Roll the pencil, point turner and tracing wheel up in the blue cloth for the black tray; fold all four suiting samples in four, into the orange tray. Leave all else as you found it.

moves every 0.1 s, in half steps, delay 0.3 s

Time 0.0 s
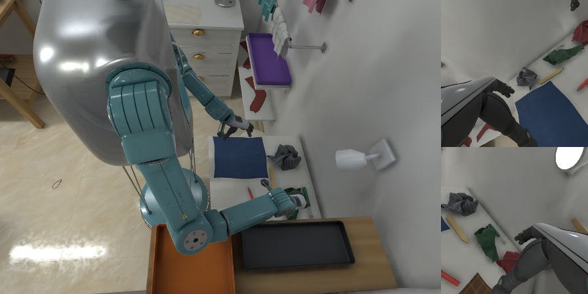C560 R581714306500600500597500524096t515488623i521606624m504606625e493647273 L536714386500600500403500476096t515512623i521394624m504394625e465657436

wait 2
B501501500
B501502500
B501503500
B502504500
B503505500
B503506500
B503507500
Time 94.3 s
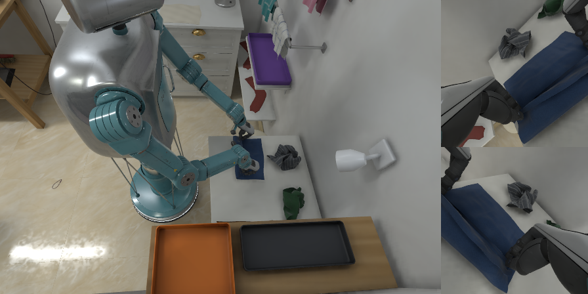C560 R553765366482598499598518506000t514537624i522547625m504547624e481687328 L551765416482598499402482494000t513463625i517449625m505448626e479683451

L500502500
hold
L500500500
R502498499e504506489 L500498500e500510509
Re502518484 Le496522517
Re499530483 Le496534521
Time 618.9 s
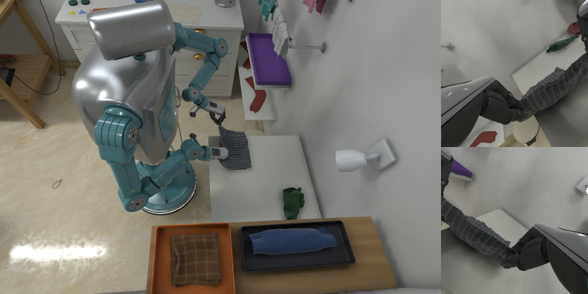C560 R520744372517597515598482506000t518542624i519552626m505540622e434719316 L517744425519597488402519494000t515462625i522452625m504455625e509685495

hold
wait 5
R509500500499500503500 L509500500500500504500
R516502502501500506500 L518500501499500507500
R523502503499500507500 L523502503499500507500
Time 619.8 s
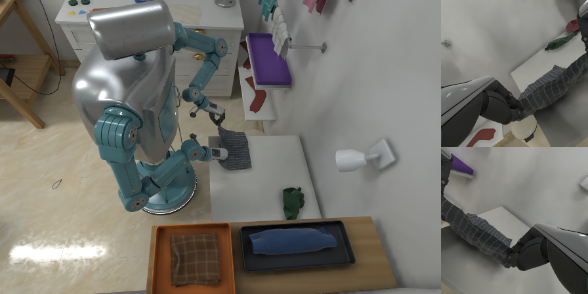C560 R520745372516598515598483507000t518542624i519552626m505540622e434719316 L517744425519597488402518494000t515462625i522452625m504455625e509685495

R523502503499500507500 L521502504499500507500
R525502502500500509500 L523502503500500509500e510478507
R527504501500500511500 L527504501500500511500
R529504502499500512500 L529506502501500513500
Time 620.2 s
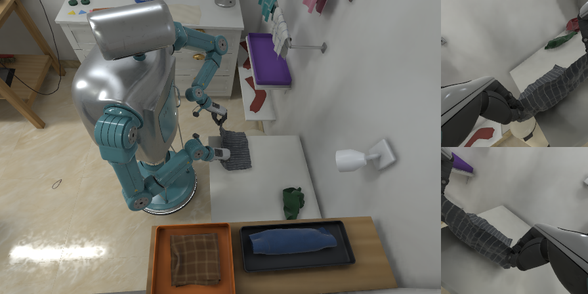C560 R524746372512598514599487507000t518542624i519553626m505540622e440719318 L521745425514598487401513494000t515462625i522452625m504455625e509682498

R529504502499500513500 L529506502499500513500
R528506503500500515500 L529506502498500514500
R529510502499500518500 L529510502499500518500
R529512502499500518500 L529512502499500518500
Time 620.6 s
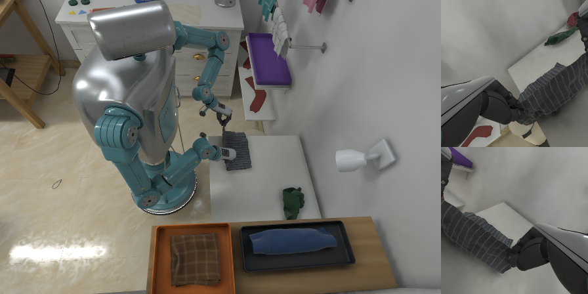C560 R530747373503599514600496507000t518542624i519553626m505540622e448719320 L526746425505599487400504494000t515462625i522452625m504455625e511677499

R529512502499502518500 L529512502499500518500
R529512502499500518500e550484513 L530512504497500519500
R529512502499500518500e554478504 L529512502497500519500
R527514501498500516500e550478500 L527514501498500516500
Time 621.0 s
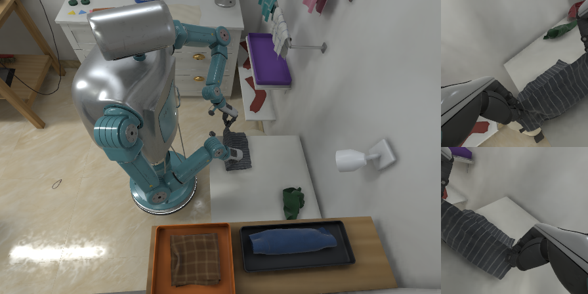C560 R534749373492599513600507507000t518542624i519553626m505540622e458718324 L531748426494599486400493494000t515461625i522452625m504455625e512674500

R522514501499500513500e542482501 L522514501499500513500
R521514502499500512500e534486507 L521514502501500513500
R521514502499500512500 L521514502500500511500
R521514502499500512500 L521514502499500512500
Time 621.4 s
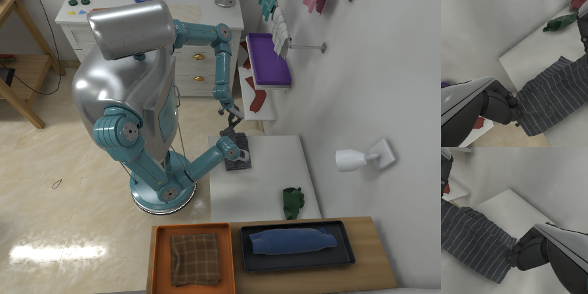C560 R540752374479597512598520506000t518542624i519553626m505540622e468713325 L537751426481597485402480494000t515461625i522452625m504455625e513671500

R522514499499500512500 L521512502499500512500
R521514502500500511500 L521512502499500512500e511492486
R521514502500500511500 L521514502499500512500
R521514502500500509500 L521516502500500511500
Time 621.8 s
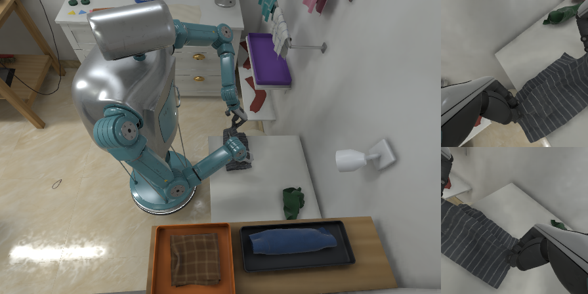C560 R544755374471595511596529506000t518542624i519553626m505540622e475711328 L541754427473595485404472494000t515461625i522452625m504454625e514671498

R521514502498500510500 L521514502500500509500
R521514502500500509500 L520514500500500509500
R521514502500500509500 L521516502500500509500
R521516502500500509500 L521516502500500509500
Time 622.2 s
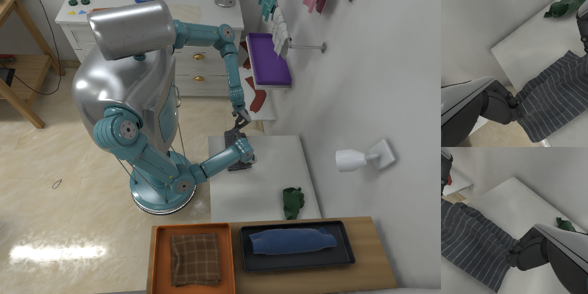C560 R548757374464592511593536506000t518542624i519553626m505540622e480707332 L545757427465592484407464494000t515461625i522452625m504454625e516670495

R521516502500502509500 L521514502500500509500
R516512502 L516512502499500507500
R511510500499500503500 L513510501
R509510500499500503500 L511510500501500502500
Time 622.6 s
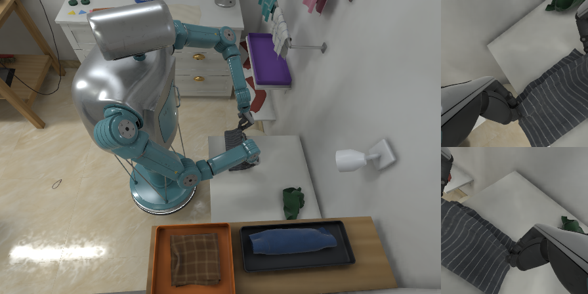C560 R552761375457590511590543506000t518542624i519553626m505540622e486703336 L549760427459590484410458494000t515461625i522452625m504454625e518671492

R512510501499500503500e518480507 L511510500499500503500
R512508501499500503500e520478506 L511510500499500503500
R511508500499500503500e518480507 L510510502499500503500
R506506499501500502500 L505506502501500502500
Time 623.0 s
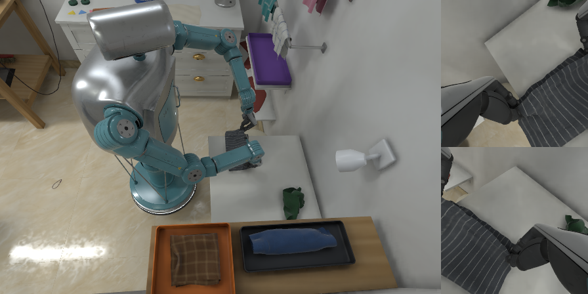C560 R554763375454588511589545506000t518542624i519553626m505540622e490700339 L551762427456588484411455495000t515461625i522452625m504454625e518672489

hold
R500500500
hold
hold
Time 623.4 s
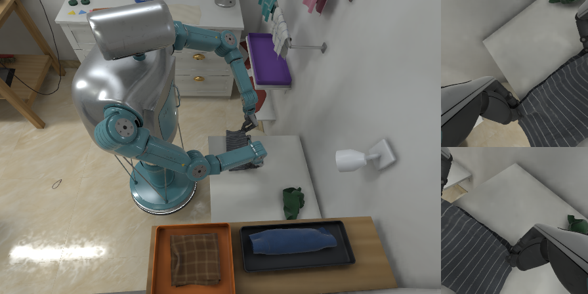C560 R556764375453588510588547506000t518542624i519553626m505540622e492697340 L553763428454587483412453495000t515461625i522452625m504454625e519673488

Rt498510496i501489496m500506502 Lt502486494i498506497m500500498
Rt498496499i502503499m499518503 L502500499t501500498i500490502m500487501
Rt497483501i501512500m499529505 Lt500513500i500482502m500481501
Rt497481500i500517499m500523502 Lt501516500i500478501m500478501
Rt498484501i500517499m500516500 Lt500515500i499481499
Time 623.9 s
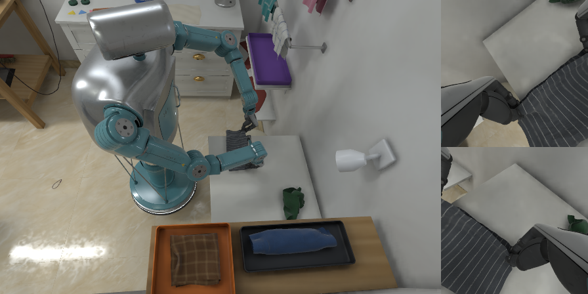C560 R556764375453588511588547506000t518541624i521554627m505545623e492697340 L553763428455588483412453495000t514462624i522451625m504452625e519673488

Rt499493500i500509499m500506499 Lt500507500i499491498
Rt500498500i500502500
hold
hold
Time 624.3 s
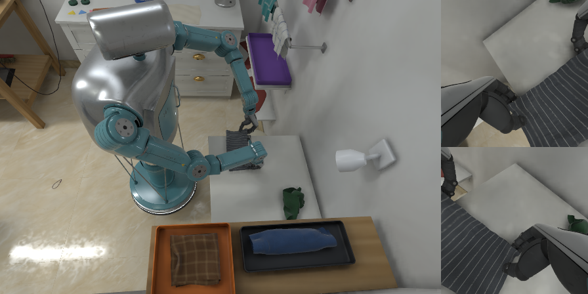C560 R556764375453588511588547506032t515523624i521571625m504570625e492697340 L553763427455588483412453495032t515477624i521429626m504430626e519673488

hold
Re507494495
R503498501 L500498500
hold
hold
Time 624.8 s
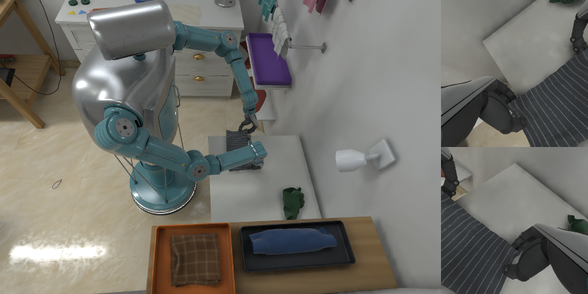C560 R556764375453588511588547506033t515523624i521570626m504571625e492696339 L553763427455588483412453495033t515477624i521429625m504430626e519673488

R500498500 L503498501
hold
R502498499
L500498500
hold
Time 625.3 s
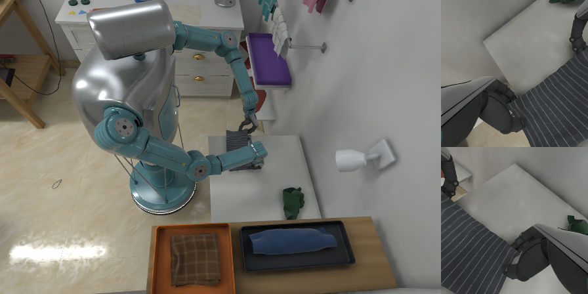C560 R556764375453588511588547506033t515523624i521570626m504571625e493696339 L553763427455588483412453495033t515477624i521429625m504430626e519673488

hold
hold
R504498500 L504498500
R509496500e512488497 L511496500
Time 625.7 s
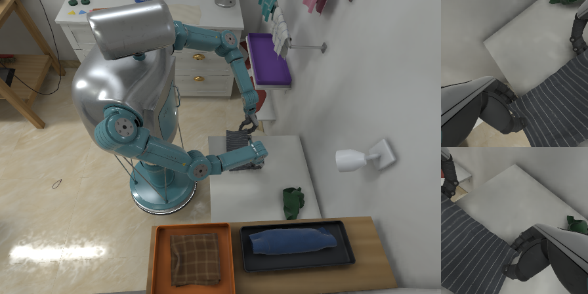C560 R557764375453588511588547506033t515523624i521570626m504571625e493696339 L553763427455588483412453495033t515477624i521429625m504430626e519673488

R513494501499500498500e513486494 L513494501501500497500
R513494499500500496500e511490495 L513494501500500496500
R513490501501500493500 L513492501499500494500
R513488501502500490500 L513488501500500491500
R514488502501500488500 L513486501501500488500
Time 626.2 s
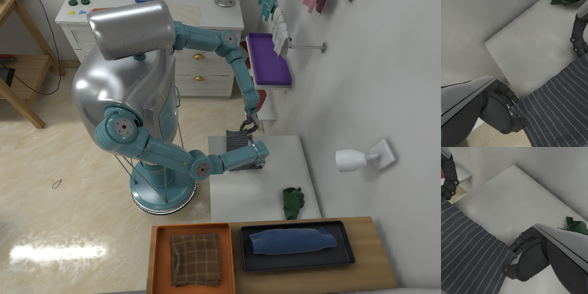C560 R559763375454588510589546506033t515523624i521570626m504571625e495693338 L556762428456588484411454494033t515477624i521429625m504430626e519672488

R513486501501500488500 L513486501501500487500
R510484498500500485500 L510484502502500484500
R505480496501500482500 L503480503501500482500e499486513
R500480496501500482500 L500480500501500482500
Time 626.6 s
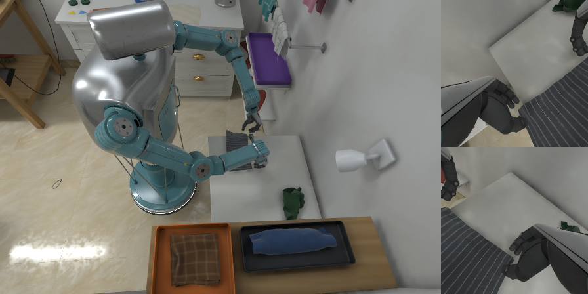C560 R562760375460591511592539506033t515523624i521570626m504571625e494694336 L559759428462591484408461494033t515477624i521429625m504430626e519671489

R498480496501500482500 L499480498501500482500
R501480497501500482500 L500480500501500482500
R500480496501500482500 L500480500501500482500
R501486497501500488500 L500486500501500488500
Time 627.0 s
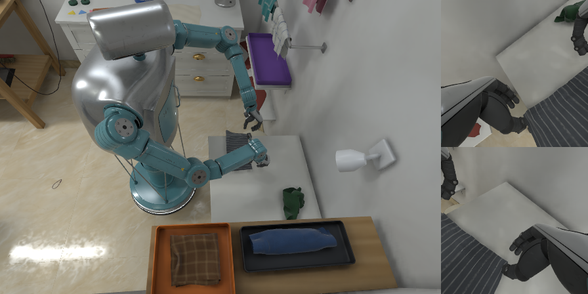C560 R563756375472595512596528506033t515523624i521570626m504571625e490698330 L560756428474595485404473494033t515477624i521429625m504430626e518669492

hold
R500500500
hold
L500500500500502500500t500502500i500498501m500497500
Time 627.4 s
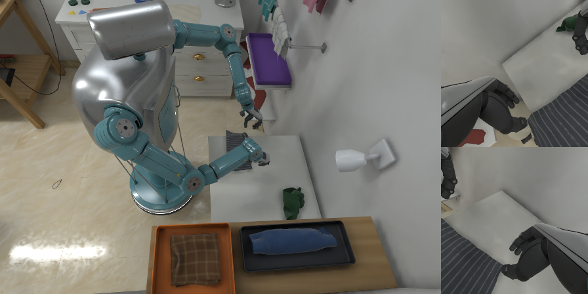C560 R564753374482598512598517506033t515523624i521570626m504571625e487700326 L560752428484598486402483494033t515477624i521429625m504430626e518668494

L496500502501512497500t500508500i500492501m500492500
L493500503501524493500t500513500i500487500m500487499
L490498502503530492500t500517500i500484500m500484500
L488496503503530492500t500517500i500484500m500483500
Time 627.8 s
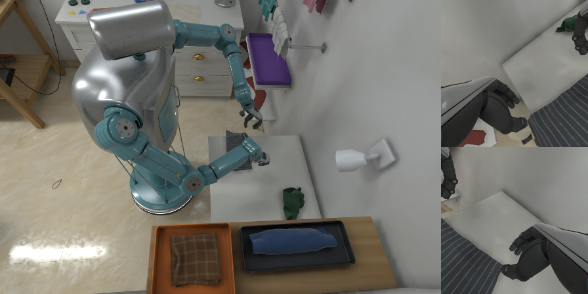C560 R564753374482598513598518506033t515523624i521570626m504571625e487700326 L560752428484598486402483495035t515478624i521428626m504428626e517668494

L490496502503530492500i500489500
L488498503503532492500e497488512
L490498502503532492500e497486512
L490498502503530492500e496488511
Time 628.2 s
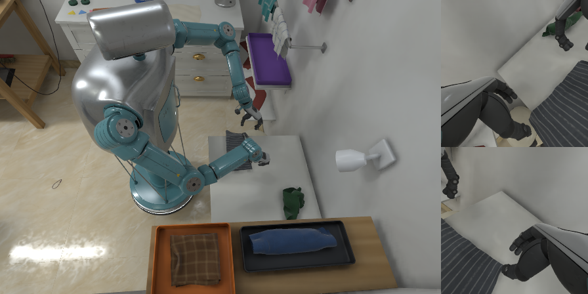C560 R564753374482598513598518506033t515523624i521570626m504571625e487700326 L558752429487599491402489516073t515497625i521409626m504409626e516667498

L488498503503530492500e494490511
L488498503503530492500e496490511
L490498502502532490500
L490498502502532490500
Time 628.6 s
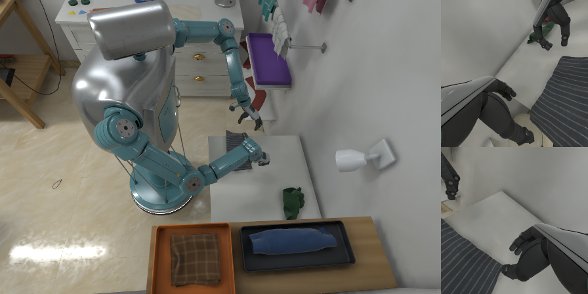C560 R564753374482598512598518506033t515523624i521570626m504571625e487700326 L556751429492600496408494538080t515501625i521406626m504406626e515665500

L488498503503530492500
L488498503501530493500
L488502503498530495500
L489506505494528496500
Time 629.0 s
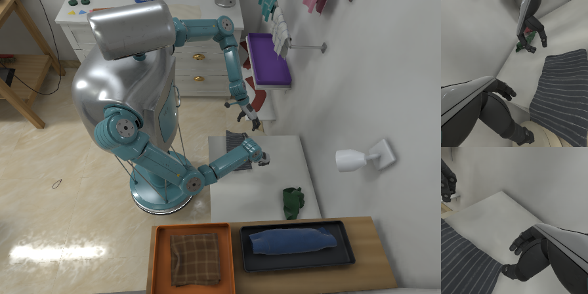C560 R564753374482598513598518506033t515523624i521570626m504571625e487700326 L554751430498600499418499558080t515501625i521406626m504406626e514663503

L487508506492528497500
L486506504491528495500
L486506504491530495500
L486508504491530495500
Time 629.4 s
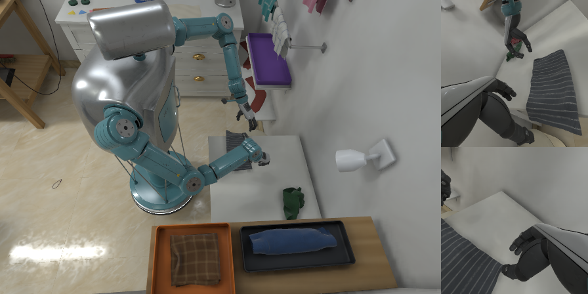C560 R564753374482598513598518506033t515523624i521570626m504571625e487700326 L552752431502600496435504576080t515501625i521406626m504406626e513661505

L486508504492528497500
L487508506492528497500
L486508504490528498500
L488508503491530495500
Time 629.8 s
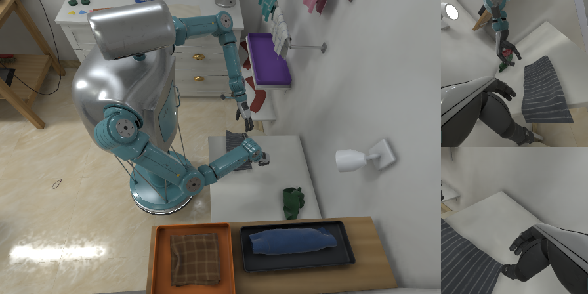C560 R564753374482598513598518506033t515523624i521570626m504571625e487700326 L549753431504599490450511586080t515501625i521406626m504406626e513659505

L488508503491530495500
L486506504492528497500
L486508504492528497500e502508495
L488510503489526496500e497520499
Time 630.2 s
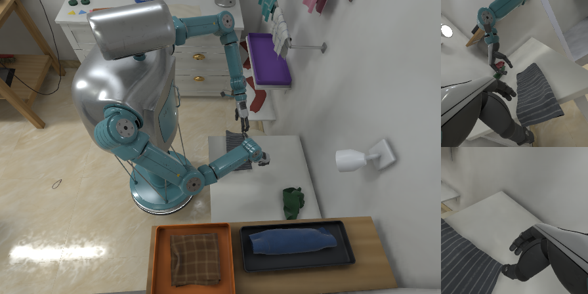C560 R564753374482598512598518506033t515523624i521570626m504571625e487700326 L546755432504598482473519594080t515501625i521406626m504406626e515658503

L492522501481518495500e488544503
L497532497471510498500e479566503
L497540499466504497500e476578495
L499540498466502497500e478578484
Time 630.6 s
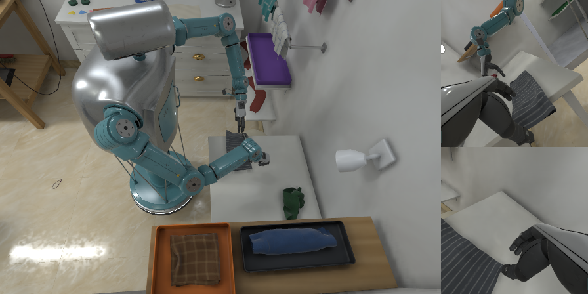C560 R564753374482598513598518506033t515523624i521570626m504571625e487700326 L544757432503596472491528596080t515501625i521406626m504406626e514662502

L498540496466502497500
L498538495466502497500
L499532494468500497500
L501526493472500497500
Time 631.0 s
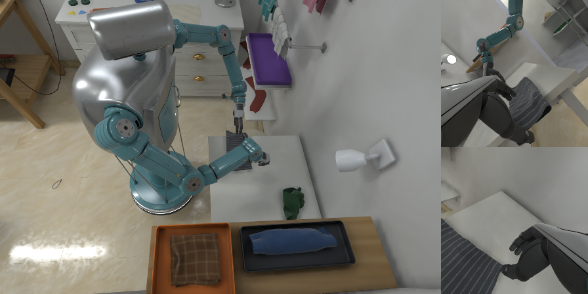C560 R564753374482598512598518506033t515523624i521570626m504571625e487700326 L543765431503586449494551586080t515501625i521406626m504405626e510679499

L501524493477500497500
L500522491479500498500
L501514487487498499500
L500506480
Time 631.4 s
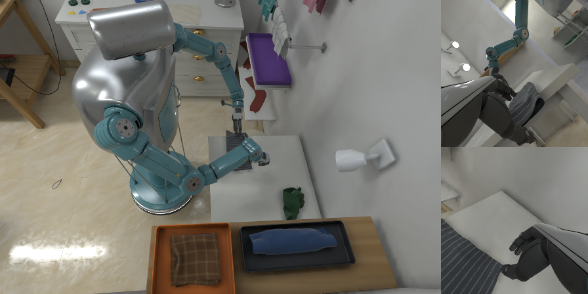C560 R564753374482598512598518506033t515523624i521570626m504571625e487700326 L543770429504575434496566575080t515501625i521406626m504405626e506694488

L503500477
L503500477
L503500477
L503500477
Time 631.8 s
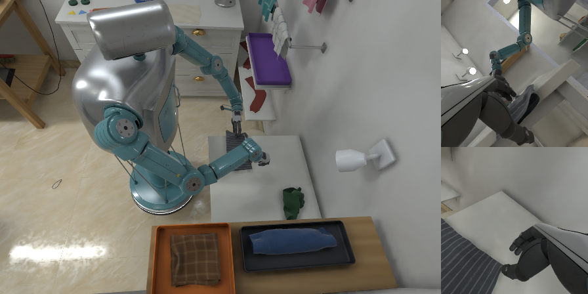C560 R564753374482598512598518506033t515523624i521570626m504571625e487700326 L543772425505569428495572569080t515501625i521406626m504405626e504699481

L503500477
L501500478
L501500487
hold
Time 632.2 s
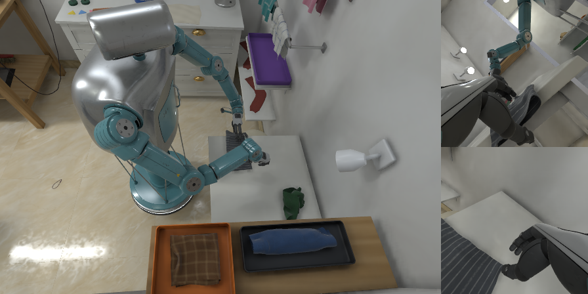C560 R564753374482598512598518506033t515523624i521570626m504571625e487700326 L544772420505570428495572569080t515501625i521406626m504405626e505699479

hold
hold
L501492502
L500486504
L499482507
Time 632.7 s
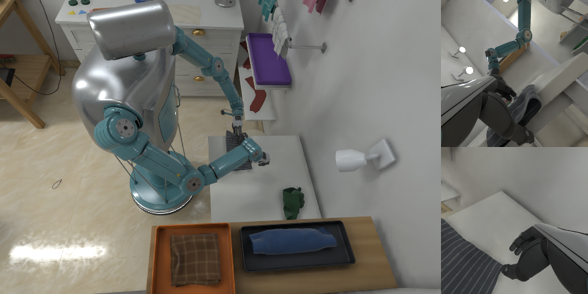C560 R564753374482598513598518506033t515523624i521570626m504571625e487700326 L544772418505570428495572569080t515501625i521406626m504405626e505699478

L499484507
L500482504
L501482502
L500482500
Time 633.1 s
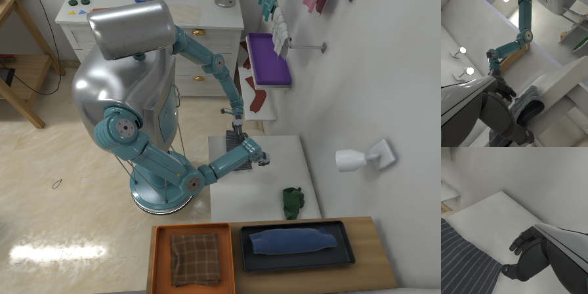C560 R564753374482598513598518506033t515523624i521570626m504571625e487700326 L544769419505570428495572569080t515501625i521406626m504405626e506696484

L500482500
L500482500
L500484500
L500482500
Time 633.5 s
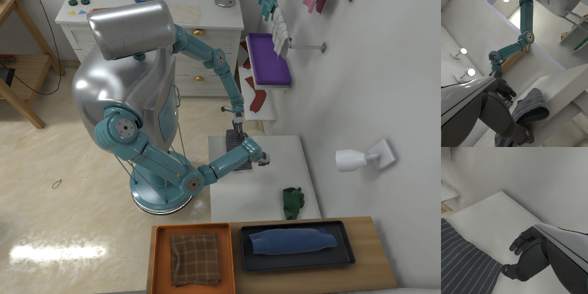C560 R564753374482598513598518506033t515523624i521570626m504571625e487700326 L544766419505570428495572569080t515501625i521406626m504405626e507692488

L500482500e509482511
hold
hold
hold
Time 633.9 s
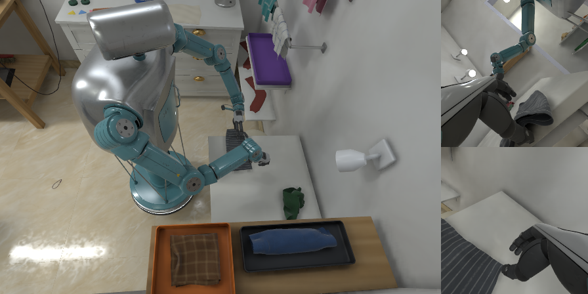C560 R564753374482598513598518506033t515523624i521570626m504571625e487700326 L544761419505570428495572569080t515501625i521406626m504405626e508689491

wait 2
L499502503t500496500i500503500m500504500
L500502504
L500504504t500496500i500503500m500504500
L500504504t500496500i500503500m500505500
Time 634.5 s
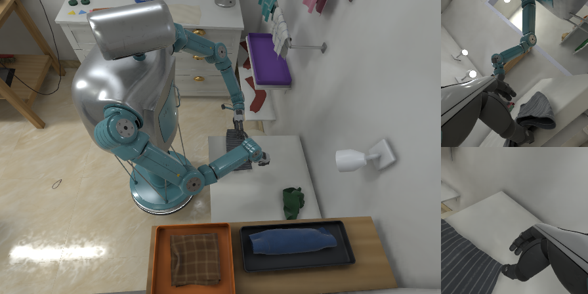C560 R564753374482598513598518506033t515523624i521570626m504571625e487700326 L544761419505570428495572569079t515500625i521407626m504406626e508689491

L500504504t500496500i500503500m500505500
L501504506t500496500i500503500m500505500
L500506504t500496500i500503500m500505500
L500504504t500496500i500503500m500505500
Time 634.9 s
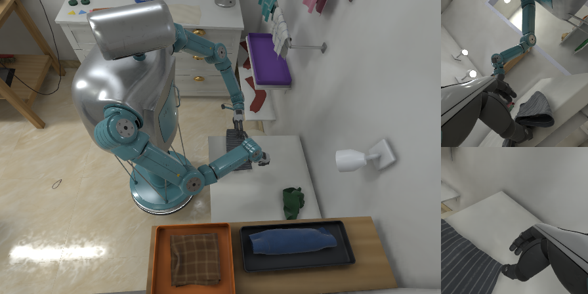C560 R564753374482598512598518506033t515523624i521570626m504571625e487700326 L544762420505570428495572569068t515495625i521411626m504412626e508689491

L500504504t500496500i500503500m500505500
L500504504t500496500i500504500m500505500
L500504504t500496500m500506500
L500504504t500496500i500504500m500506500
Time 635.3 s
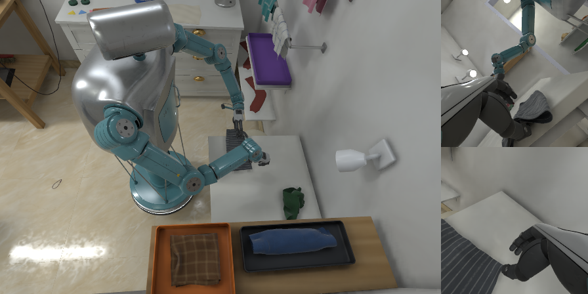C560 R564753374482598513598518506033t515523624i521570626m504571625e487700326 L544763422505570428495572569059t515491625i521414626m504418626e508690491

L500506504t500496500i500504500m500506500
L499504503t500496500i500504500m500506500
L499504503t500496500i500505500m500506500
L500504504t500496500i500505500m500506500
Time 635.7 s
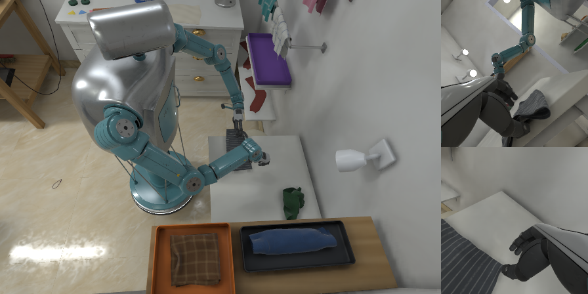C560 R564753374482598512598518506033t515523624i521570626m504571625e487700326 L544764422505570428495572569049t515486625i521419626m504425626e507691490

L500504504t500496500i500506500m500506500
L500504504t500496500i500506500m500506500
L500504504t500495500i500506500m500506500
L500504504t500495500i500506500m500506500
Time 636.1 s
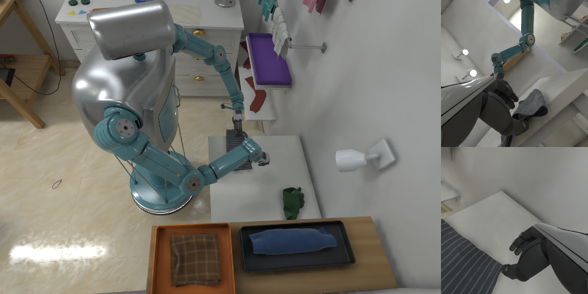C560 R564753374482598512598518506033t515523624i521570626m504571625e487700326 L543765423505570428495572569038t515482625i521425626m504433626e507691490

L500504504t500495500i500507500m500506500
L500504504t500495500i500507500m500506500
L500506504t500495500i500507500m500506500
L500506504t500494500i500507500m500506500
